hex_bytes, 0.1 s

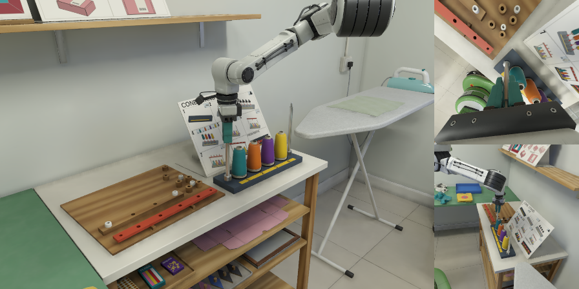R 26 410 1067, 0 100 0, -12 0 99, 14. Base. Camera 1396, -1 38 93, 100 2 0

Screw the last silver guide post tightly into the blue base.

800800800800800A9BFFF800800800
